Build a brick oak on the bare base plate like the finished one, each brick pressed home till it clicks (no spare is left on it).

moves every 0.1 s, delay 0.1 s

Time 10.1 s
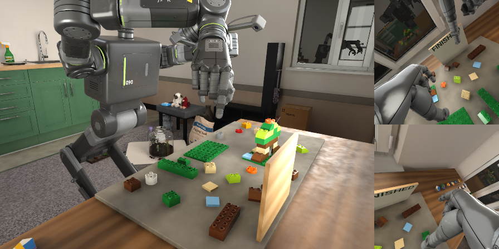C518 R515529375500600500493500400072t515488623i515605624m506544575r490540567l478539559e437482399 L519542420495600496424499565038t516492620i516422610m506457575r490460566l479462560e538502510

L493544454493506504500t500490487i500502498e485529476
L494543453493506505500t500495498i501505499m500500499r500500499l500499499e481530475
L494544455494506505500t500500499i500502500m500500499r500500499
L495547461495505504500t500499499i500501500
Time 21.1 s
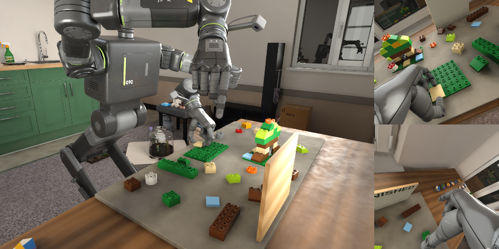C518 R515529376500600500493500400072t515488623i515605624m506544575r490540567l478539559e437482399 L511586456487598482419500558016t518476608i518435609m506455562r490457556l478458551e549532539

hold
hold
L500500500
hold
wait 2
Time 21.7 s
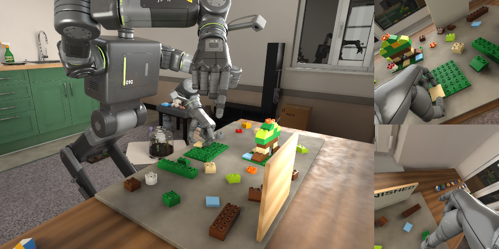C518 R515529375500600500493500400072t515488623i515605624m506544575r490540567l478539559e437482399 L512586455487598482419500558016t518476608i518434609m506455562r490457556l478458551e549532538

hold
hold
hold
Lt497495496i502511495
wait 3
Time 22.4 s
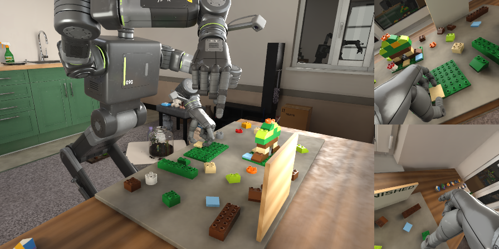C518 R515529375500600500493500400072t515488623i515605624m506544575r490540567l478539559e437482399 L512586455487598482419500558016t517476608i518434610m506455562r490457556l478458551e549532538

hold
hold
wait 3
Rt500502501i500494502 L500499500497501503500
Rt500507502i500487502 L501499499494501506500
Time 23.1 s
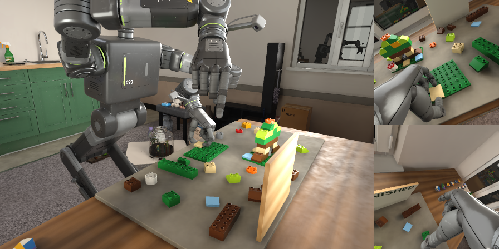C518 R515529375500600500493500400071t515488623i515604624m506544575r490540567l478539559e437482399 L512586455486597481419499558016t517476608i518434610m506455562r490457556l478458551e549532539

Rt500512501i500484498 L501500500495501505500
Rt500513501i500488496 L500501501
Rt500510500i500491489 L499502501
Ri501489484 L499502500
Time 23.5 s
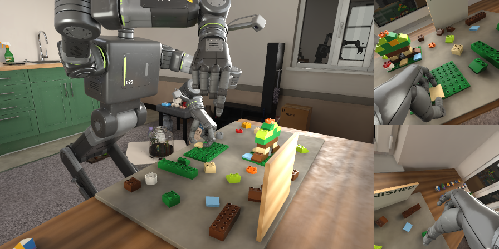C518 R515529376500600500493500400048t515502626i515586620m506544575r490540567l478539559e437482399 L512587455481595477419498559016t517476608i518434610m506455562r490457556l478458551e550534543

Ri501490487 L500502500
R500500501t500499497i500497493 L500502501
R500505501t500504493i500499498
R500513501t501510486i500499500 Lt499494496i502513493
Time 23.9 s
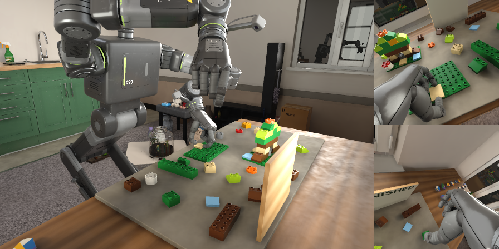C518 R515530376500600500493500400040t515505623i516577608m506544575r490540567l478539559e438482399 L512587455481595477420498559016t517475607i518434610m506455562r490457556l478458551e550534543

R499526501500500498500t501511484 Lt499493496i502515492
R499537502499500495500t500509492i500498500r500500499 Lt499491496i502516492
R498546502499500493500t499506502i501492498m500500498r500500498l500500498e493521489 Lt499489495i502518490
R498549502499500492500t500501497i500501500m500500499r500500499l501500500e492520490 Lt499488494i503519489
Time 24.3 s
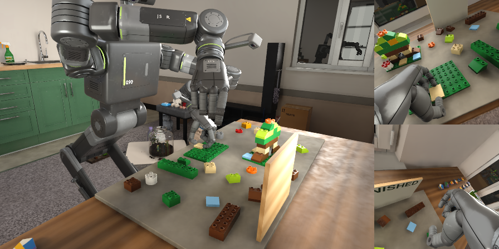C518 R515544376505600499493500400026t516518611i516574607m506544574r490540566l478539559e435489396 L512587455481595477420498559016t517476607i517434609m506455562r490457556l478458551e550534543

R498552501500500492500t499500498i500498499 Lt499487494i504520489
R498553500500500492500t500505496i500496499m500500497r500501498l500500498 Li504519490
R498553500500500493500t500499498i499502501m500500501r500500501l500500501
R498550500499500493500t501499498i499504501r500500501e499525495
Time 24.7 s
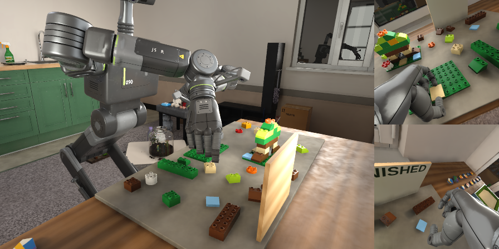C518 R515565376516599499493500400021t515521608i517570607m506544572r490540565l479539558e433499392 L512587455481595477419498559016t517476607i519434610m506455562r490457556l478458551e549534543

R498543500499500494500e500520497
R499533501500500496500
R500521501500500498500
R500512501
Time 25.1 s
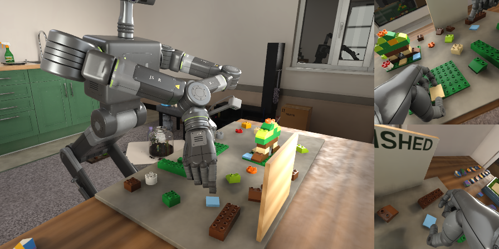C518 R515580376521598499493500400026t516518607i516576608m506544574r490540566l479539560e433506391 L512587455481595477419498559016t517476607i519434610m506455562r490457556l478458551e550534543

R499506501
R499502501
R500500501
hold
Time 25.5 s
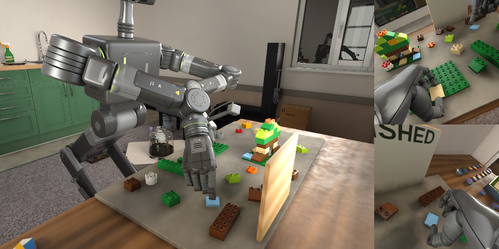C518 R515582376521598499493500400026t516518607i516576608m506544574r490540566l479539560e433507391 L512587455481595477419498559016t517476607i519434610m506455562r490457556l478458551e550534543

R500499501
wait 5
R500498500
hold
hold
hold
R500504502 L500499501
R500509502 L500498501500499500500
R500513502 L499498501500496500500
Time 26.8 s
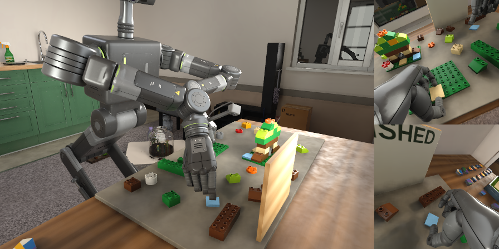C518 R515583376521598499493500400026t516518607i516576608m506544574r490540566l479539560e434508391 L512587455481595477419498559016t517476608i519434610m506455562r490457556l478458551e550534543

R500513501 L499498502499492500500t500491495i501516491
R500512501 L499499502t500496497i500511494
R499509501 L499501501i501512494
R500505501 Le500497497
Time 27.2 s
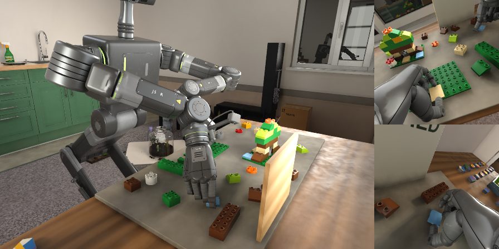C518 R515589376521598499493500400026t516518607i516576608m506544574r490540566l479539560e434511392 L512587455483595475415498553016t517476608i517434609m506455562r490457556l478458551e549536542

R500504501 L499501501
L500501501t500494496i503513493
Lt499495497
Lt500493496i503514493
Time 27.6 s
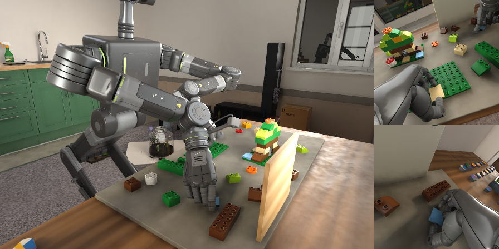C518 R515591376521598499493500400026t516518607i516576608m506544574r490540566l479539560e435512392 L512587455483595475415499553016t517476608i518434609m506455562r490457556l478458551e549535541

Lt499491496i502515492
Lt500489495i502516491
Lt500495498i501509496
Lt501500500i501500500
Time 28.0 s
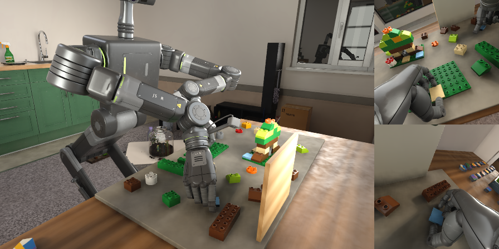C518 R515591376521598499493500400026t516518607i516576608m506544574r490540566l479539560e435512392 L512587455483595475415498553017t517476608i518435609m506455562r490457556l478458551e549535541

L500498501t500501500i500499500
L499496501t500502500i500498500
L499495501501499499500t500503500i500497500
L498495503t499505499i499494499m500501502r500501502l500501501
L498495503502500498500t500493499i500507499m500502512r500503510l501503509
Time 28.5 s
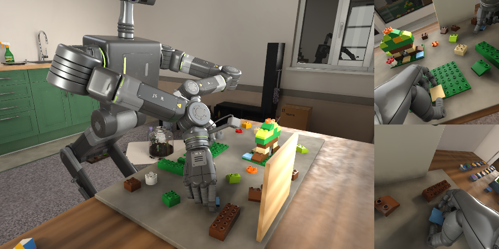C518 R515591376521598499493500400026t516518607i516576608m506544574r490540566l479539560e435512392 L512586455483596476415498553020t517479608i518432609m506455563r490457556l478458551e549534540

L499496502502500498500t500488499i499506499
L499497501503500498500i500506499
R499499501 L499499501502500498500t500498499i500502499
L499500500502500497500t500499497i501507496m500500498r500500499l500499499
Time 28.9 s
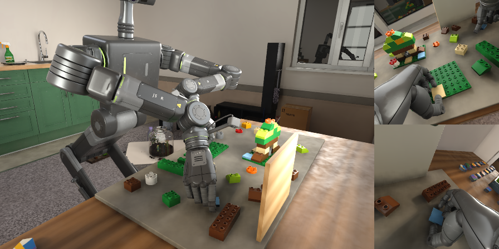C518 R515591376521598499493500400026t516518607i516576608m506544574r490540566l479539560e435512392 L511585456486597479415499552007t517469607i518437608m506457574r490460566l479461560e549533538

L500501500502500497500t500503500i500502500m500499500r500500501l500499500
L500501500502500498500t500498501i500501501m500500501
L500501501t500499500i500500501m500500501r500500501l500500501
L499503501t501492497i501507497m500500498r500500498l500500498
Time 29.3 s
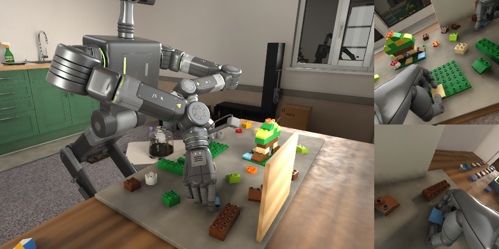C518 R515591376521598499493500400026t516518607i516576608m506544574r490540566l479539560e435512392 L511586456489598481415500552006t517469607i518440608m506457574r490460566l479460559e548533536

L500505502t500499500i500501500m500499500r500500499l500501500
L500507502t500496499i500503499m500500499r500500499l501500499
L500507502t500502502i499495502m500500502r500500501l501500501
L500508502
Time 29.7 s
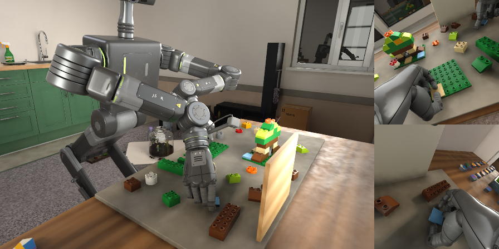C518 R515591376521598499493500400026t516518607i516576608m506544574r490540566l479539560e435512392 L511588456489598481415501552000t518465604i519444606m506456573r490460565l479461559e548535537

Li499494503l500500501
Lt499504503i499494503
Lt499505504i499494504
hold
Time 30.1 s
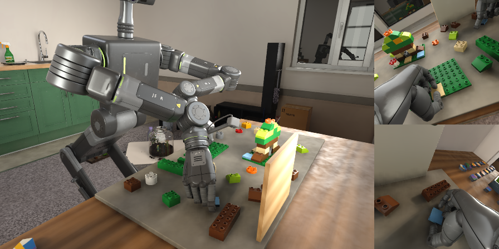C518 R515591376521598499493500400026t516518607i516576608m506544574r490540566l479539560e435512392 L511588456489598481415501552001t518465605i519441606m506457574r490460566l479461560e548535537

Lt499505504i499494504
R500500501 Lt498505505i498494504
Re500499500 Lt498506505
R500500501 L499507502
hold
Lt499507504
R500500500
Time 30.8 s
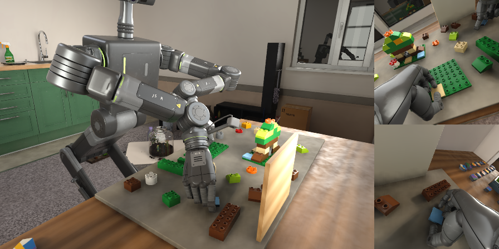C518 R515591376521598499493500400026t516518606i516576607m506544574r490540566l479539560e435512392 L512588456489598481415501552002t518465606i518439608m506457574r490460566l479461560e548535537

Rt500499500 Lt499508504
Rt501505500i501495500 Lt498508504
hold
Ri501495500 Lt500504502i500499501
Ri500495500 Lt500500499i500503499m500500498r500500499l500500499
Rt500502500i500495500 Lt500497499i501505498m500500497r500500497l500500497
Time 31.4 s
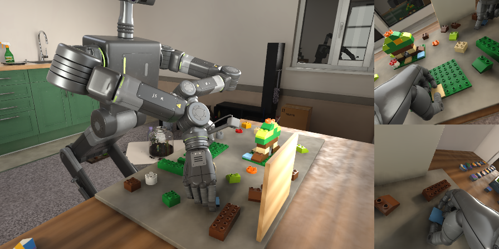C518 R515591376521598499493500400020t517521606i517570607m506544574r490540566l479539560e435512392 L512588455489598481415501552003t518466605i518440607m506457574r490460566l479461560e548535537

Rt500501500i501495500 Lt500496499i501506498m500500497
Rt499497500i500495500 Li501503499m500500497r500500497l501500497
Rt500502499i500498499 Lt500499501i500500501m500500497r500500497l501499498
Rt500509498i501494497m500500498r500500498l500500498 Lt499501502i499498502m500500497l501499498
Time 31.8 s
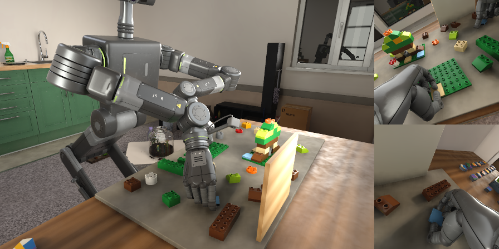C518 R515591376521598499493500400018t517521606i517565608m506544574r490540566l479539560e435512392 L511588456489598481415501552000t518463603i519445604m507456570r490460562l479461556e548535537

Rt501516496i502489494m500500497r500500497 Lt499502503i499497503m500500497r500500497l500500498
Rt501516495i502487493m500500497l501500497 Li499496503r500499498l500500499
Rt501516494i503484492m500500497r500500497l501501497 Lt499503503m500499500r500499500
R500501500m500500497r500500497 Lm500500502r500499502l500500501
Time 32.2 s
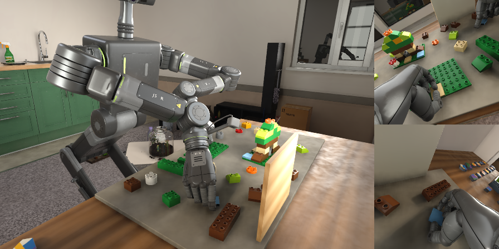C518 R515591376521598499493500400016t517524607i517566608m506544571r490540564l479539557e435512392 L511588456489598481415501552000t518462603i519445605m507456567r490460560l479460554e548535537

Rm500500497r500500497l501500498 Li499496503m500500503l500500502
Rm500500497r500500497l500500498 Lt499504503r500500502l500501502
Li499496503m500500502r500500502l500501502
Rm500500497r500501497l500500498 Lm500500502r500500502
R500500500 Ll500500502
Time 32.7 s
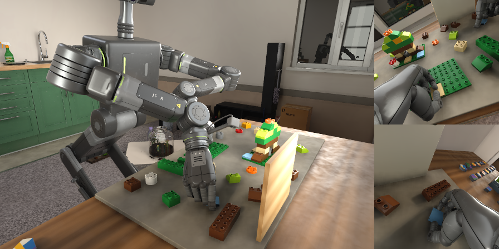C518 R515591376522598499493500400015t517524607i517566608m506544567r490540559l479540554e435512392 L511588456489598481415501552000t518462603i519444605m507456570r490459563l478461557e548535537

R500496500m500500497r500501498l500501498 L500502501m500500502r500500501
R500491501500499500500 L500499501r500500501
R500483504500497499500t500514494i503485493m500501498r500501499 L499496501
R499477509500495499500t500509496i502490496r500501499l500501499 L498494501i499497502e501494499
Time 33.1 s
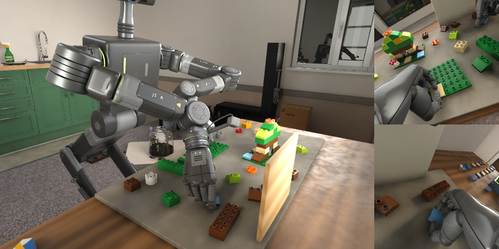C518 R515589376521598499494500400015t518524607i517566608m506544564r490541557l478541552e434511391 L512588456489598482415500552000t518464605i519442607m507457573r490459564l478461558e548535537

R497477519499491500500t499506497i501492497m500501499 L498491501t499505502i499494501r500500501
R495481530499488500500r499501499 L499489501500501500500t499511501i498489500m500500501l501500501
R493488539500485500500r499501499 L501488503500502500500t498514500i498485499r500501501
R492492543500483500500t500506497e492492498 L504487504501504500500t499511501
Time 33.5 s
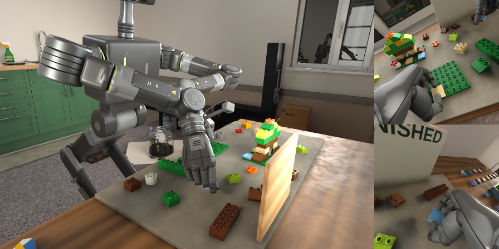C518 R514581385522598501507500400016t517525607i517567608m506545563r490542556l478542551e429506390 L511585456489598482415500553013t517472607i517433608m507457573r490459565l479461559e549532537

R491496544500481500500e492493498 L507487509501509499500t500507501i499494500
R490498544500481500500e492495498 L510486514502513498500t501503500
R488499543501481500500e492498498 L513486517503516498500t500502499
R488498542500481500500 L514487517503518498500
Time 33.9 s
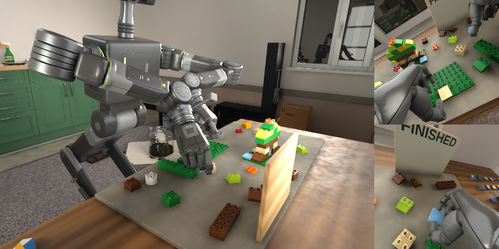C518 R511580402521597507533499406016t517525607i517567608m506545563r490542556l478542551e426504389 L514579460488598486423500564026t517481607i516424608m507457574r490460566l479461559e552525545

R487498540500481501500t500507497i502490496r500501500 L514489517503518497500
R489496541500480501500t500506497i502491496 L512488517502518497500
R491496543500480500500e501496501 L510489516502518497500e502482531
R492496546500481500500 L509489516502519497500
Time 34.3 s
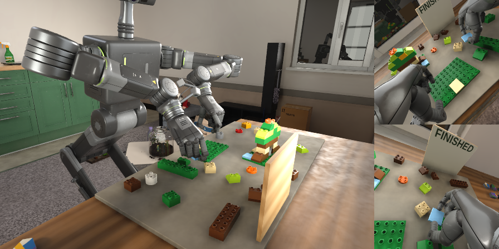C518 R506579419518598512557500418016t517525607i518567608m506545563r490543556l478542551e424503389 L520575466489599492442500581027t516482607i516424608m507457574r490460566l479461559e553519559

R492499548501481500500 L508488515502519496500
R493504546501482500500 L509488516502518496500
R495512536500485500500 L510489516502518497500
R497517524500489500500e512510503 L511490517502518497500
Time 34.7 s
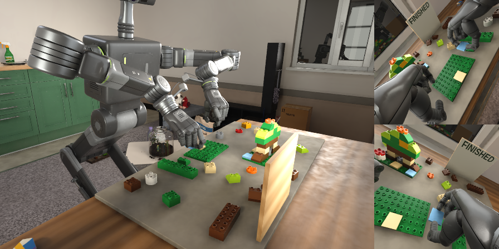C518 R503580438514598516576500435016t517525607i518567608m506545563r490543556l478542551e429505390 L524570473493600497465500594027t516482606i516424608m507457574r490460566l479461559e553513570

R498516513500493500500e508508502 L513494517501518496500
R498511505501496500500 L513498517501518496500
R499506501 L510506514500515497500
R499502499500499500500 L505510508500511498500
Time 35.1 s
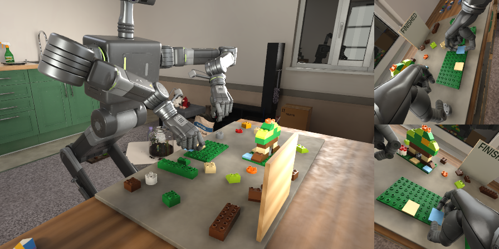C518 R502586443512598518582500442016t517525607i518567608m506545563r490543556l478542551e431508391 L530569480498600500489500599027t516482606i516424608m507457574r490460566l479461559e551511579

R499501500 L502510504500507498500
R499500500 L501507501500504498500
L499503500500502499500
L498501500
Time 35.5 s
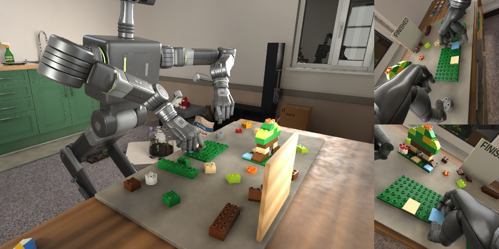C518 R502586442512598518582500443016t517525607i518567608m506545563r490543556l478542551e431508391 L531573481500600500498500600027t516482606i516424608m507457574r490460566l479461559e550512580

hold
L499500501
hold
hold
L499499500
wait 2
L499499499
hold
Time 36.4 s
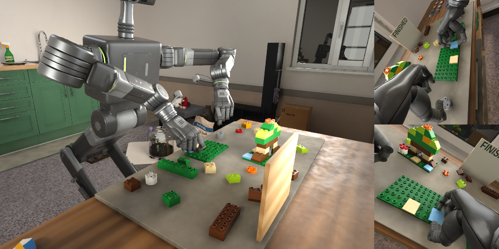C518 R503586442512598518582500443016t517525607i518567608m506545563r490543556l478542551e431508391 L531573481500600500498500600027t516482606i516424608m507457574r490460566l479461559e550513580

R499500499
hold
R499499500
hold
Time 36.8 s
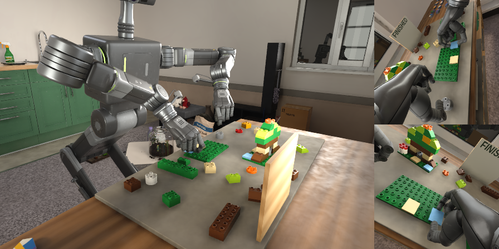C518 R502586442512598518582500443016t517525607i518567608m506545563r490543556l478542551e431508390 L531573481500600500498500600027t516482606i516424608m507457574r490460566l479461559e550513580

Lt500500501i500499502m499500501
Lt501505508i500493510m499499512
Lt503514515i503481516m498490532
Lt500524515i503475513m499462547
Lt497524508i505481506m501441537
